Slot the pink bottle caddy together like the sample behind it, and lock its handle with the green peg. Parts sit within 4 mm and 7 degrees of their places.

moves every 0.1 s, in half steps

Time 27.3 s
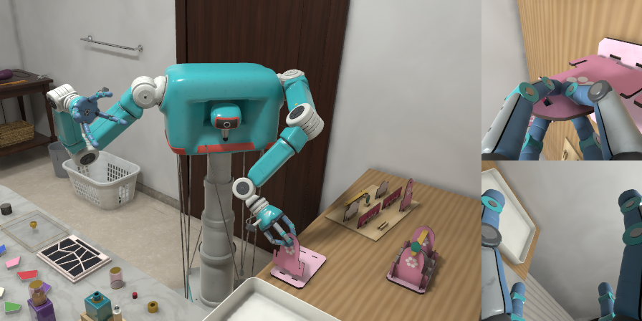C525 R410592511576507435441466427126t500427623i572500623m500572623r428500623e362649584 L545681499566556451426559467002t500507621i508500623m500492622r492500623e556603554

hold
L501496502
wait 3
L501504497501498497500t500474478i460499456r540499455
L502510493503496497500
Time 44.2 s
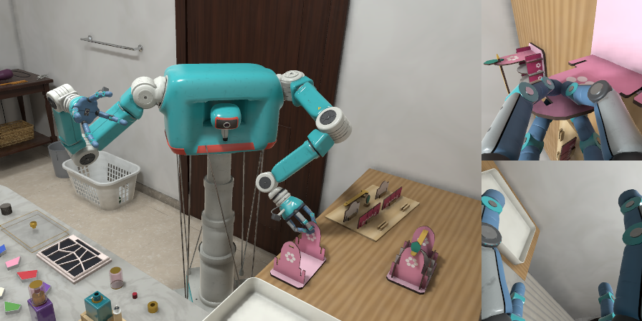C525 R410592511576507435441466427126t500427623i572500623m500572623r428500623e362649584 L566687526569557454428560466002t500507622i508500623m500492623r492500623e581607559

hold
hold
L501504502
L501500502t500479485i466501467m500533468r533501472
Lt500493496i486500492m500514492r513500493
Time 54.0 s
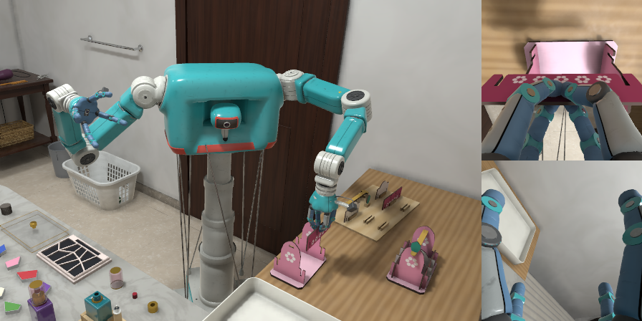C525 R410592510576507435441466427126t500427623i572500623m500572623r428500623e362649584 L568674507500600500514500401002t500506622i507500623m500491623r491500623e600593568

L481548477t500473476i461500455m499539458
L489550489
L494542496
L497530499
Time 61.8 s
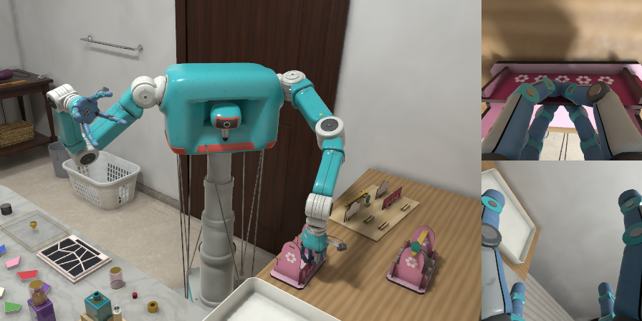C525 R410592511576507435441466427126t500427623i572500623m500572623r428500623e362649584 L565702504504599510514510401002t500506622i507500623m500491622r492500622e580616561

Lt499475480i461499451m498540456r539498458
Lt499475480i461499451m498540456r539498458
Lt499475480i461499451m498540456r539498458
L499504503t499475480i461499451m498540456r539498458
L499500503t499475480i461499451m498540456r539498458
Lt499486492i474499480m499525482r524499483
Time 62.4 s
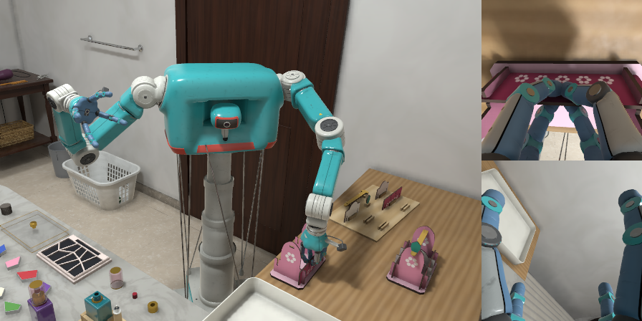C525 R410592511576507435441466427126t500427623i572500623m500572623r428500623e362649584 L565702504504599510514510401002t500506622i507500623m500491622r492500622e580615561

L501500502t500499500i499500500m500501500r501500500
Lt500501500i501500500m500499500r499500500
Lt500502500i503500500m500497500r498500500
Lt500503499i503500499m500497499r497500499
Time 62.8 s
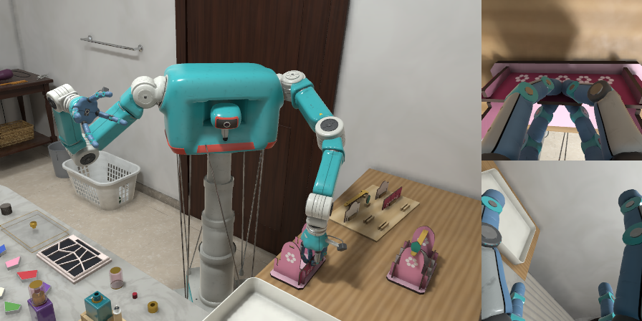C525 R410592511576507435441466427126t500427623i572500623m500572623r428500623e362649584 L565702504503599510514510401007t500509623i509500623m500488623r489500623e580615561

Lt500508499i509500499m500492499r493500499
Lt500511500i512500500m500490500r490500500
Lt500510500i509500500r492500500
Lt500504501m500497501r496500501
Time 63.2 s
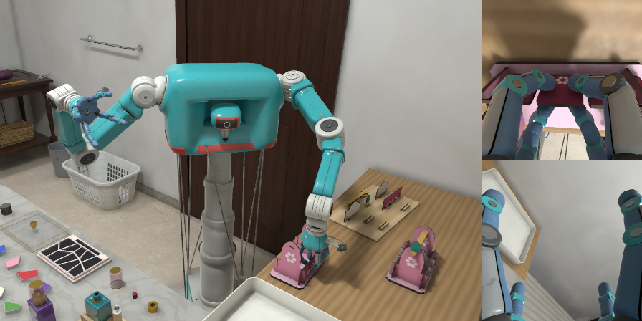C525 R410592511576507435441466427126t500427623i572500623m500572623r428500623e362649584 L565702504504599510514510401026t500519622i519500623m500480623r481500623e580616561

Li501500501
Lm500502500
Lm500501500
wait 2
L499484503
L499466503
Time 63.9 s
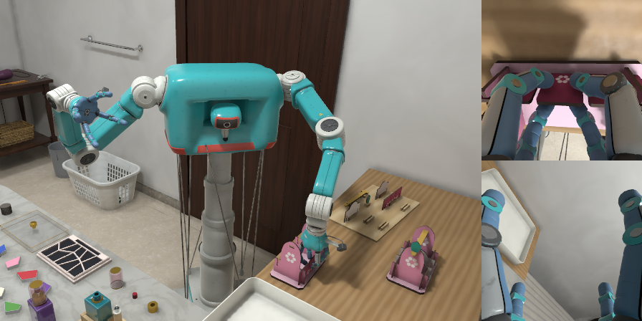C525 R410592511576507435441466427126t500427623i572500623m500572623r428500623e362649584 L565701504503599510514510401026t500520623i520500624m500480623r480500623e580615561

L501442502
L501422502
L507408508
L516406520
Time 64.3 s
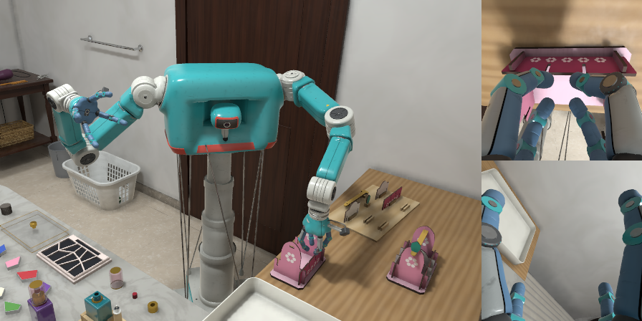C525 R410592510576507435441466427126t500427623i572500623m500572623r428500623e362649584 L566686505504599510514510401026t500520623i520500624m500480623r480500623e588604562

L535428542500502500500
L556454562
L569480575498502501500
L570496578498502501500
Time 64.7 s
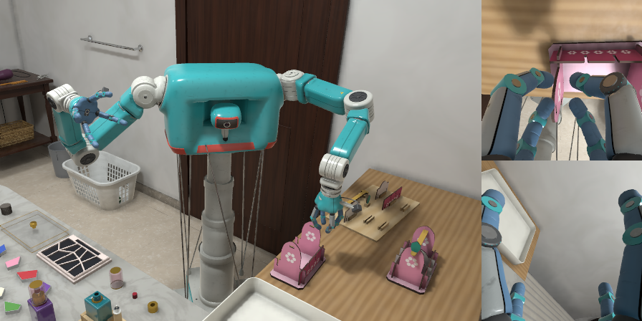C525 R410592511576507435441466427126t500427623i572500623m500572623r428500623e362649584 L577675517504600509513508401026t500520623i520500624m500480623r480500623e605593572

L571502580498504501500
L573502579
L573504579499502503500e559482576
L570502578499504503500e550478577
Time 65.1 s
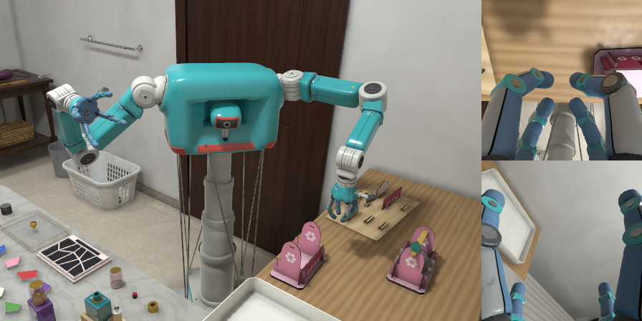C525 R410592511576507435441466427126t500427623i572500623m500572623r428500623e362649585 L592676534503600507511507401026t500520623i520500624m500480623r480500623e620589588

L570502578
L570504578498502501500
L572502578498502501500
L573502579498502501500
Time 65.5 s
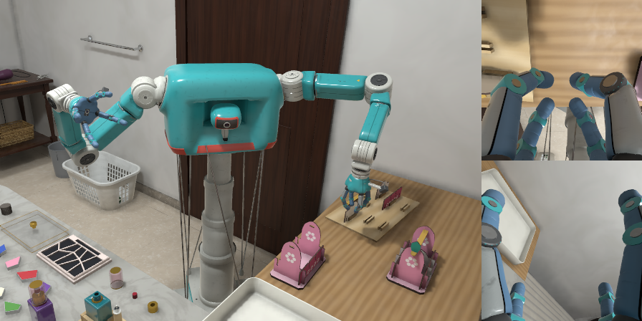C525 R410592511576507435441466427126t500427623i572500623m500572623r428500623e362649584 L608677551502600506509506401026t500520623i520500624m500480623r480500623e629586606

L573502579498504501500
L572502578
L570502578498502501500
L570502578498502501500
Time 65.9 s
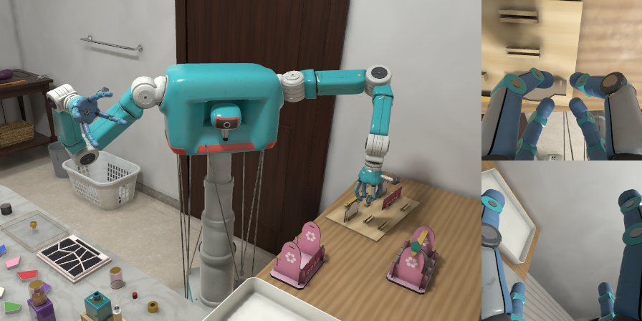C525 R410592511576507435441466427126t500427623i572500623m500572623r428500623e362649584 L624678568502600504506504400026t500520623i520500624m500480623r480500623e632583624

L570502578498502501500
L572502578498504501500
L572502578498504501500
L572502578498502501500
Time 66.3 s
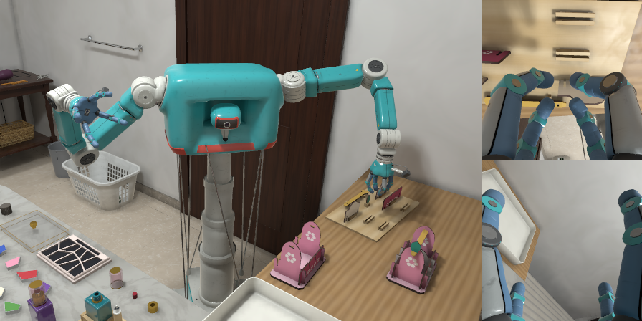C525 R410592511576507435441466427126t500427623i572500623m500572623r428500623e362649584 L640679585501600503504503400026t500520623i520500624m500480623r480500623e632579639

L572502578498502501500
L572502578498502501500
L572502578498504501500
L569504576498504501500
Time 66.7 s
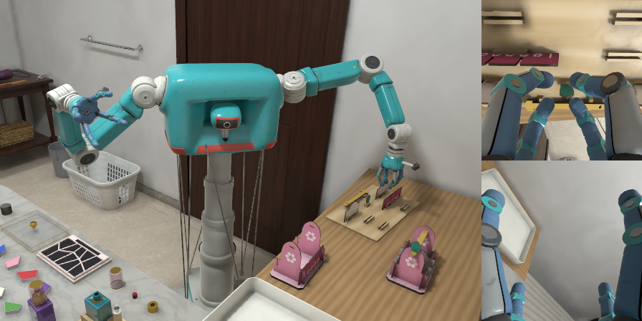C525 R410592511576507435441466427126t500427623i572500623m500572623r428500623e362649584 L656680602501600501502501400026t500520623i520500624m500480623r480500623e630576648

L565512572498502501500
L557522562498502501500
L540536545
L524544525
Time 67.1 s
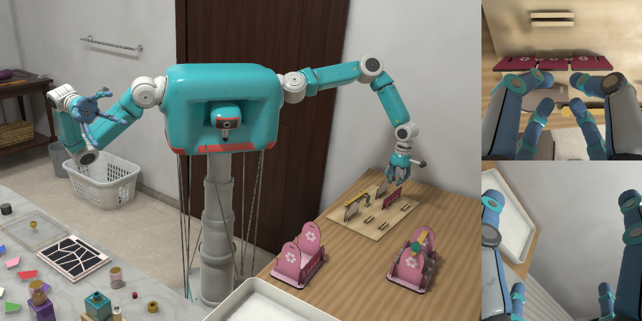C525 R410592511576507435441466427126t500427623i572500623m500572623r428500623e362649584 L668685616500600500501500400026t500520623i520500624m500480623r480500623e630578648

L511540511
L503528503e507516478
L500514500
hold
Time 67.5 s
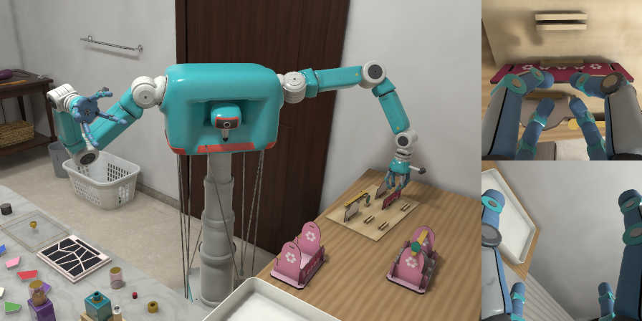C525 R410592511576507435441466427126t500427623i572500623m500572623r428500623e362649584 L669692617500600500501500400026t500520623i520500624m500480623r480500623e632582644

hold
hold
L499508503
L497520503
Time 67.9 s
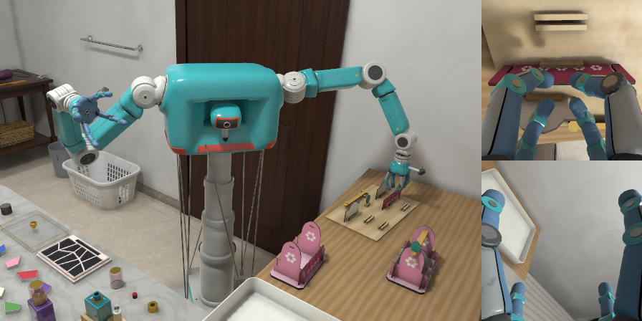C525 R410592511576507435441466427126t500427623i572500623m500572623r428500623e362649584 L669694617500600500501500400026t500520623i520500624m500480623r480500623e632583644

L497530503498500501500
L499532503
L499528503
L498522501
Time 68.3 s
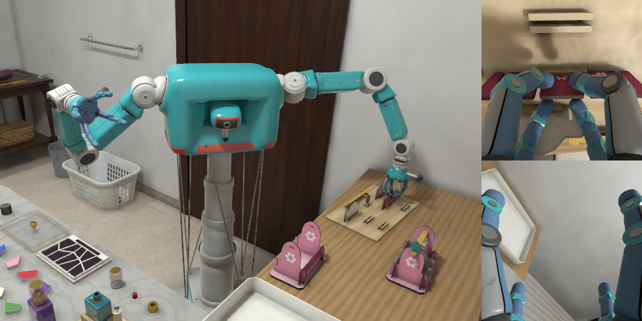C525 R410592511576507435441466427126t500427623i572500623m500572623r428500623e362649584 L669700618500600500501500400026t500520623i520500624m500480623r480500623e633587641

L500510500
hold
hold
Lt500496500i495500500m500504500r505500500
Lt500495500i494500500m500505500
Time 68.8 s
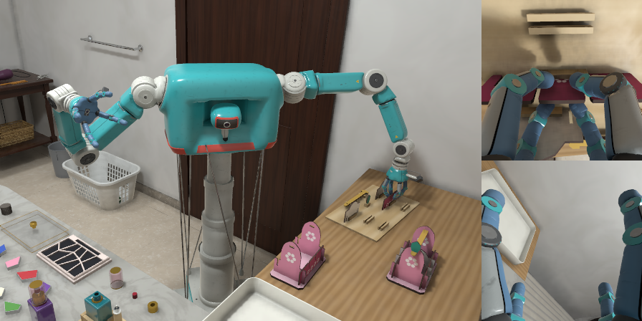C525 R410592511576507435441466427126t500427623i572500623m500572623r428500623e362649584 L669701618500600500501500400025t500519623i519500624m500480623r481500623e633588640

Lt500495500i494500499m500505500r506500500
Lt500495500i493500499m500505500r506500500
Lt500495500i494500500m500505500r506500500
Lt500495500i495500500m500506500r506500500
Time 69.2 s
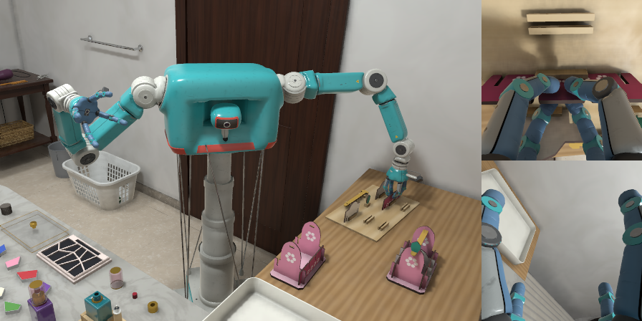C525 R410592511576507435441466427126t500427623i572500623m500572623r428500623e362649584 L669701618500600500501500400012t500512623i512500623m500486623r487500624e633588640

Lt500495500i495500500m500506500r506500500
Lt500498500i499500499m500506499r501500499
Lt500488493i481500488m500518489r519500488
Lt500477482i466500471m500533472r534500471
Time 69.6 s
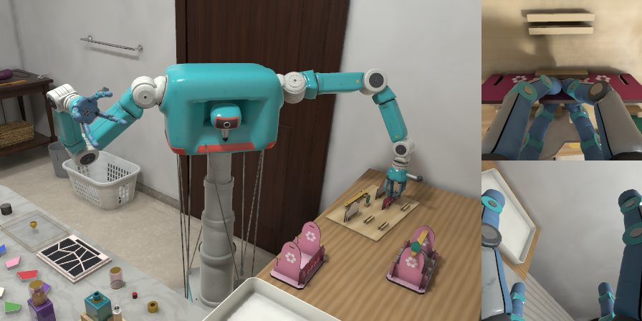C525 R410592511576507435441466427126t500427623i572500623m500572623r428500623e362649584 L669701618500600500501500400005t500509623i509500623m500491624r490500623e633588640

Lt500470472i459500456m500539456r541500456
Lt500471474i461500458m500538459r539500458
L500498500t500473475
Lt500473476
Lm500538458
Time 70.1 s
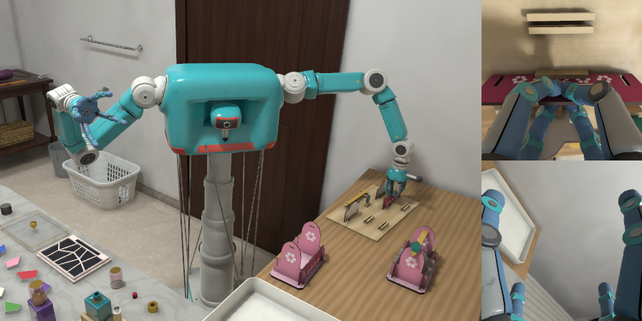C525 R410592511576507435441466427126t500427623i572500623m500572623r428500623e362649584 L669701618500600500501500400002t500507621i508500622m500492623r492500622e633588640

hold
hold
hold
L501498497
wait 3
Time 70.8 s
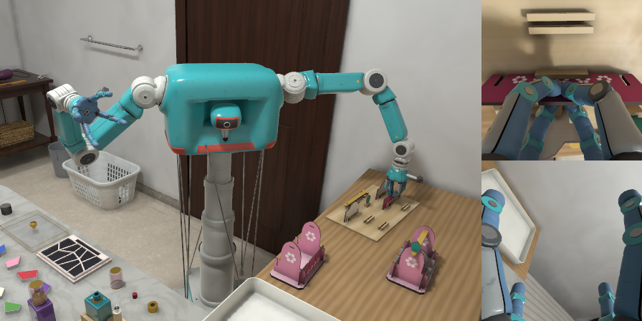C525 R410592511576507435441466427126t500427623i572500623m500572623r428500623e362649584 L669701617500600500501500400002t500507621i508500622m500492623r492500622e633589640

hold
hold
L498484501
L496470500
L480460486
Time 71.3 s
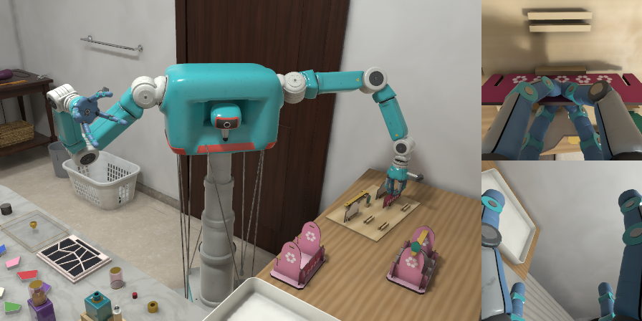C525 R410592511576507435441466427126t500427623i572500623m500572623r428500623e362649584 L669698617500600499501499400002t500507621i508500622m500492623r492500622e633586642

L458460469500498500500
L439462452
L426466440502496499500
L420468434
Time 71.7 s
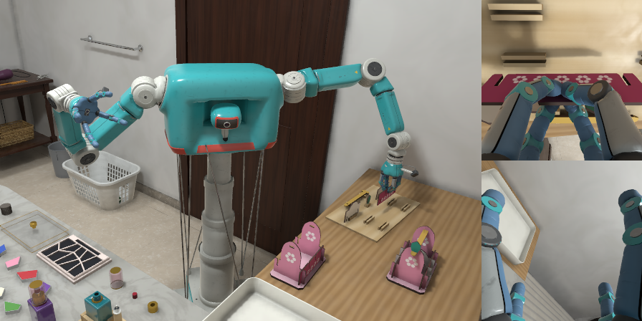C525 R410592511576507435441466427126t500427623i572500623m500572623r428500623e362649584 L656691607501600500502500400002t500507621i508500622m500492623r492500622e631580644

L418470435500496500500
L418470435
L420470434500496500500
L420468434500496500500
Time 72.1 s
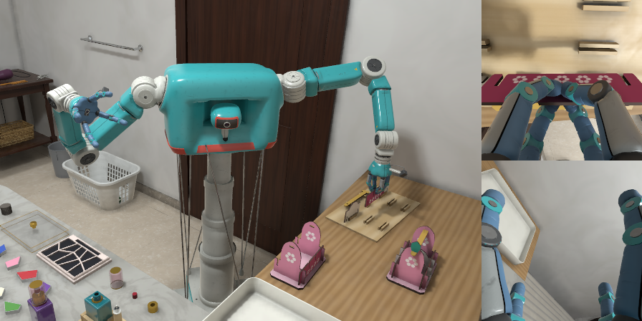C525 R410592511576507435441466427126t500427623i572500623m500572623r428500623e362649584 L638684592501600500504500400002t500507621i508500622m500492623r492500622e631578642

L420468434501496502500e503498463
L420470434501496502500e503498452
L420468434
L418470435500496500500
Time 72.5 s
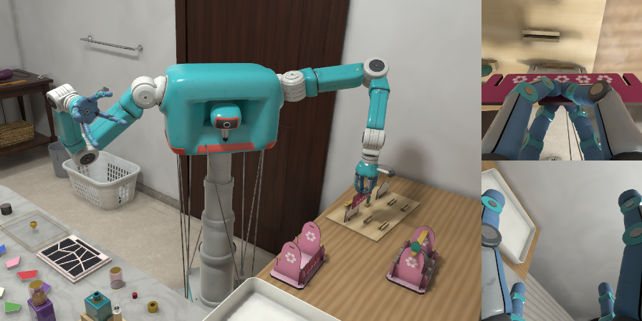C525 R410592511576507435441466427126t500427623i572500623m500572623r428500623e362649584 L621678577500600500507500400002t500507621i508500622m500492623r492500622e632578633

L418470435
L420468434498496501500
L420468434
L420468434500498500500t500474477i461500457m501538457r539500459e484498418
